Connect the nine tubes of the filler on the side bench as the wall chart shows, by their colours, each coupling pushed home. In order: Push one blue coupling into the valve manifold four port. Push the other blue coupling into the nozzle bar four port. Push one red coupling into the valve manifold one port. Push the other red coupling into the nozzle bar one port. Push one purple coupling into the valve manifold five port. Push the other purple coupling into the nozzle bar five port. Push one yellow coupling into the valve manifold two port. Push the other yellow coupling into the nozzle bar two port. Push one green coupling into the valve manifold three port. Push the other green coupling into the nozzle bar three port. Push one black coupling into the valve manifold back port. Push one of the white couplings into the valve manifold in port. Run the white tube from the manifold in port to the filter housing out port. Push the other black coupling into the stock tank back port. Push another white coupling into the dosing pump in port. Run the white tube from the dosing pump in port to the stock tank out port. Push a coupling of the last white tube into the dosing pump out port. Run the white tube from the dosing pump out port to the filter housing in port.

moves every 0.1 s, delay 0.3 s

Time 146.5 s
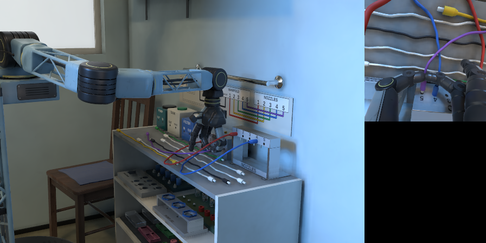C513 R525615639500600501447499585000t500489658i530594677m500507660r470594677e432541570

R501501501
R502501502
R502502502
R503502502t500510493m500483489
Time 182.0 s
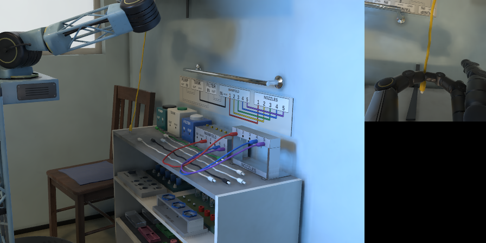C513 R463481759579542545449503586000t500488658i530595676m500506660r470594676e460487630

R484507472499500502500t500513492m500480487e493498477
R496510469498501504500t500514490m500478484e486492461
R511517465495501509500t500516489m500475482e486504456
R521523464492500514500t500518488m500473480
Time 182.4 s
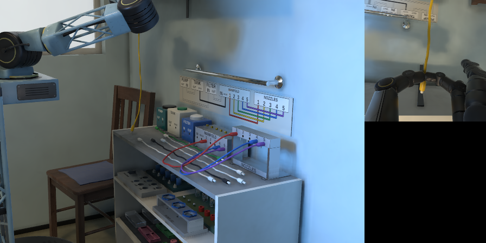C513 R453482748579542546449503586000t500488658i530595676m500506660r470594677e458487624

R527528465490500517500t500518487m500472478
R527530465490501518500e487515465
R525531465490501519500e475493457
R524531465490501518500e473487458
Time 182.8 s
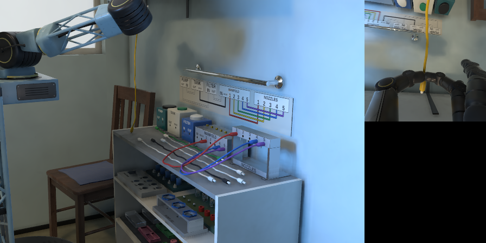C513 R456489733573554542449502586000t500489658i530595676m500506660r470594677e453490606

R522532464492502517500
R520535466493503516500e484507473
R519537466494505515500t500518487e481499474
R515537466495506514500
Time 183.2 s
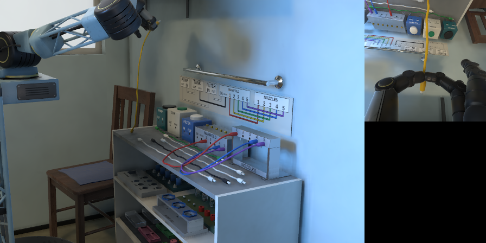C513 R466504717556577532449501586000t500489658i530595676m500506660r470594677e444491589

R514539467496507513500
R515541468496507512500
R514540469495506511500e494521487
R514541470495505511500e495522489
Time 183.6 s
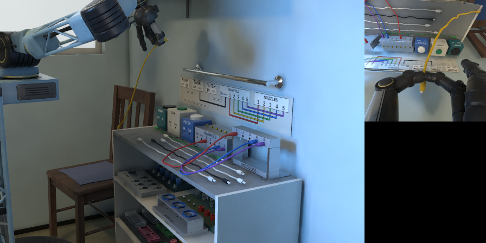C513 R473520702538590522455497589000t500489658i530595676m500506660r470594677e437495578

R516542470495503510500e494523488
R516541470495501508500e494521490
R516541470495500507500e494521491
R516541471495500507500e495519493
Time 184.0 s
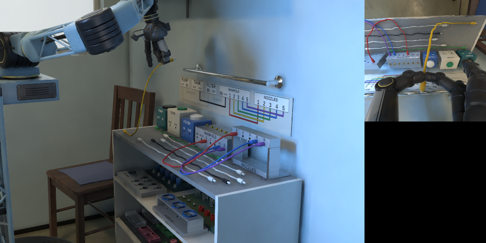C513 R479538688523596514464495593000t500489658i530595676m500506660r470594677e434504572

R515543472495501507500e495519493
R515544473495501506500
R514545476496500504500e496520494
R513547480497499503500e496525496
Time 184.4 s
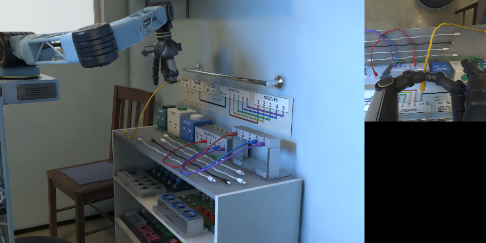C513 R486557674511599508465497593000t500489658i530595676m500506660r470594677e431514567

R515548485498497503500e499525500
R518549489498495502500e502523504
R520549493499493501500e504523507
R522549496499491500500e505523508
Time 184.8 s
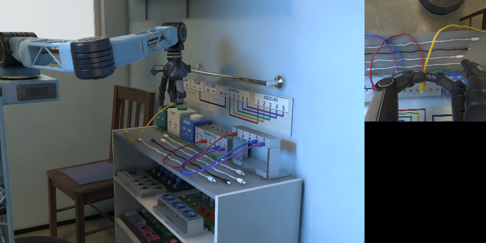C513 R491577664503600502465499594000t500489658i530595676m500506660r470594677e429524565

R525547498499492500500e507520510
R525544498499493499500e507519511
R521534499500494499500e506516510
R515523501500496499500e505510508
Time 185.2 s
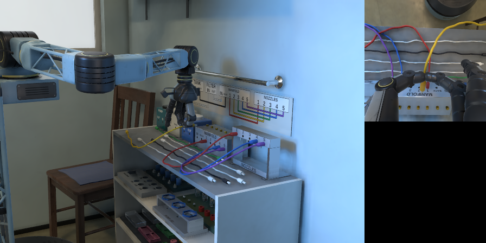C513 R500599660499600501455499589000t500489658i530595676m500506660r470594677e431534568

R508511501e502506504
R503502501e500503501
Rt500517488i500499500m500473480e499500499
Rt500514491i500496501m500478485r500497501
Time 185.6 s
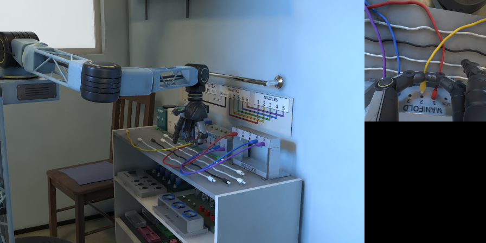C513 R509615659498600500448499585000t500489658i530595676m500506660r470594677e434541573

Rt500511494i500494502m500483489r500494502
Rt500509495i500497501m500486491r500496501
R501500502i500501500r500501500
R503500503i500503499r500503499
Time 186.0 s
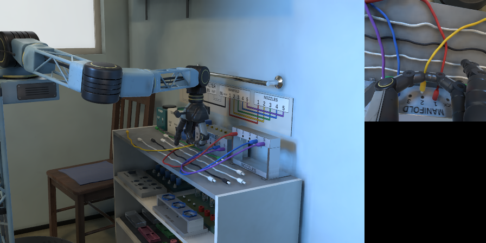C513 R510615659499600500448500585000t500489658i530593677m500506660r470594677e434541573

R503500503i500503499r500503499
R503499503i500502499r500502499
R503499503i500502499
R504500503
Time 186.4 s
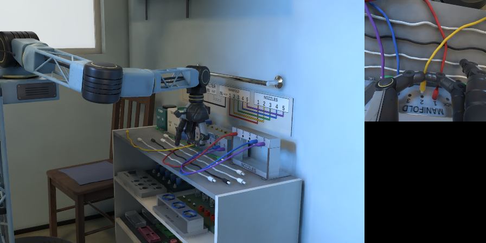C513 R510615660499600500448500585000t500489658i530592677m500506660r470592677e435541574

R504500503
R503500503
R502500503
R502501502
